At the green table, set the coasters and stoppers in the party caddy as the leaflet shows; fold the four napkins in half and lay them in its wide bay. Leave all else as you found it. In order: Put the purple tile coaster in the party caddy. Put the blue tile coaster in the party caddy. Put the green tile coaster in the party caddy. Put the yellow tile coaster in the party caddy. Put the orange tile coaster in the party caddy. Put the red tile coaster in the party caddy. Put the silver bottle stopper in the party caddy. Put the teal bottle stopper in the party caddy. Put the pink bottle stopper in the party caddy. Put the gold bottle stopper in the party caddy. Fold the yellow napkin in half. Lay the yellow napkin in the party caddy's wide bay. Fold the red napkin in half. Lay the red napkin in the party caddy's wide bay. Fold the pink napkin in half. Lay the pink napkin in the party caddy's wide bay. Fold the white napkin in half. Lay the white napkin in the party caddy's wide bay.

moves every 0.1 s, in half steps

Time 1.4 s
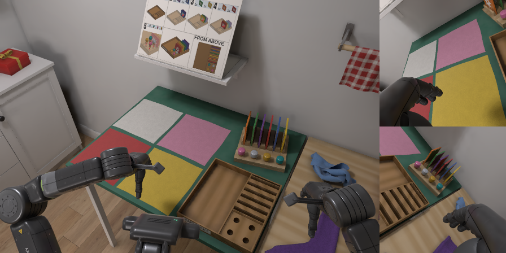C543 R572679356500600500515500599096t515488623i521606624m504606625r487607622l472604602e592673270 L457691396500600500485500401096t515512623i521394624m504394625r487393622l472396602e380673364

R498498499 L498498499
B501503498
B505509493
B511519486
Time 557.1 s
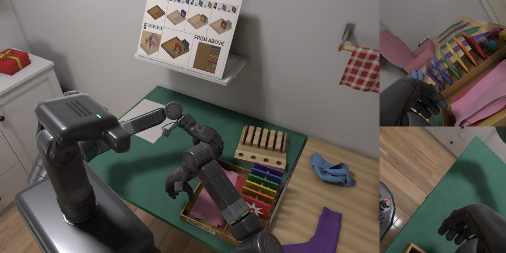C543 R486717398520597489414523546051t515514624i521580625m504580625r487580622l472582609e538694335 L512717445526595486416530545049t515485625i521422625m504421626r488421622l472419609e408694444

R481476509503500504500t500498500i500502500m500502500r500502500l500502500 L481476509t500501500i500499500m500499500r500499500l500499500
R484482506t500496500i500504500m500504500r500504500l500504500 L484482506501500503500t500505500i500495500m500495500r500495500l500496500
R490488502 L490486502
R496492500502500501500 L496492498502500501500l500497500
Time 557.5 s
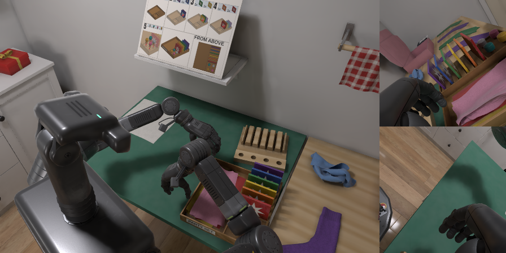C543 R483714399519598489414522546059t515510624i521584625m504584625r487585622l472587609e537692338 L509714447525596487415528545058t514489625i521417625m503416626r488416622l472414609e407692445

hold
Ll500499500
hold
hold
B499505502
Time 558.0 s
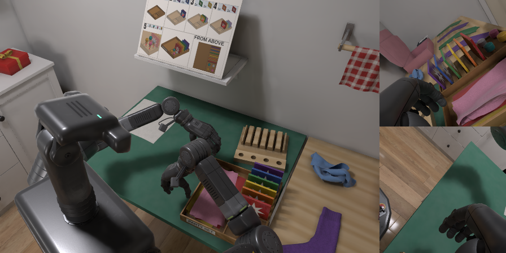C543 R483714399518598490414521546059t515510624i521584625m504584625r487585622l472587610e537692338 L509714447525596487415528546059t514490625i521416625m503416626r488415622l472413609e407692445

B497513505
B495523510
B493532514
B492540518
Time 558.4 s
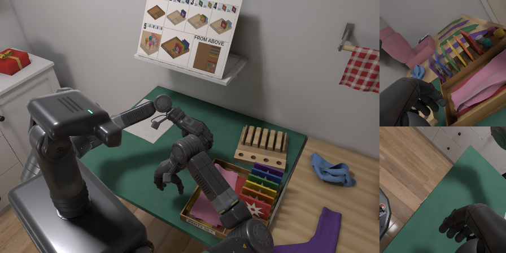C543 R475714405518598491413520544060t515510624i521584625m504584625r487585622l472587610e530692345 L499714453525596488414527543059t514490625i521416625m503416626r488415622l472413609e396692449

B490547520
B488553523
B487558525
B487560526
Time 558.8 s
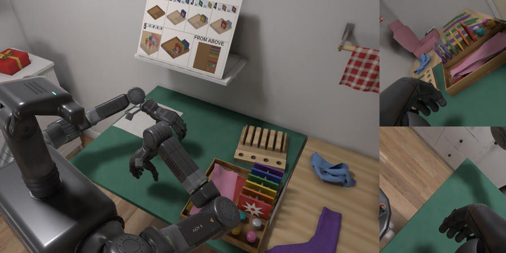C543 R451714420519598492410521538060t515510624i521584625m504584625r487585622l472587610e510692364 L472714469526596489412528538059t514490625i521416625m503416626r488415622l472413609e370692458

B486562527
B486563527
B486561526
B487559525
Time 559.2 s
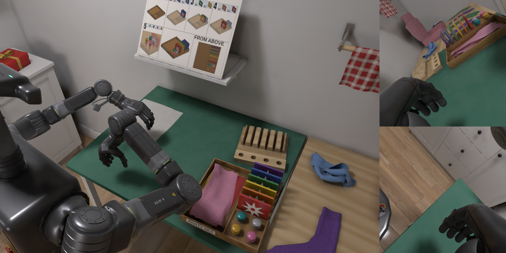C543 R420714435520598493407521531060t515510624i521584625m504584625r487585622l472587610e485692384 L438714486527596491409528531059t514490625i521416625m503416626r488415622l472413609e337692467

B487555524
B489550522
B490543519
B493536515
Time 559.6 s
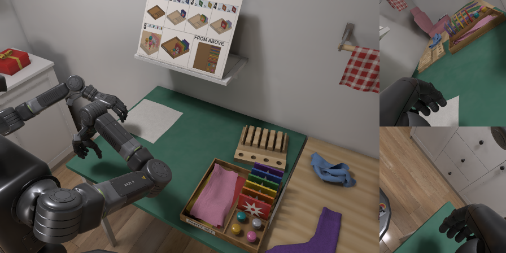C543 R395714446520598495406521525060t515510624i521584625m504584625r487585622l472587610e463692398 L409714498527596493407528525059t514490625i521416625m503416626r488415622l472413609e310692473

B494527512
B496518508
B498508504
hold
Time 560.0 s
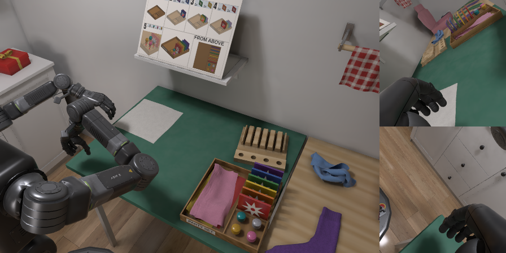C543 R385714449521598495405521523060t515510624i521584625m504584625r487585622l472587610e454692404 L398714502527596494407528522059t514490625i521416625m503416626r488415622l472413609e300692474

hold
hold
hold
hold
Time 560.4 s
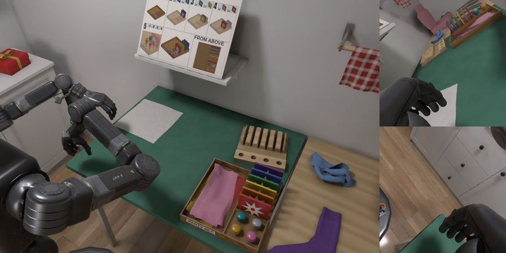C543 R386714449520598495405521523060t515510624i521584625m504584625r487585622l472587610e454692404 L399714502527596494407528522059t514490625i521416625m503416626r488415622l472413609e300692474

hold
R502498496
hold
hold
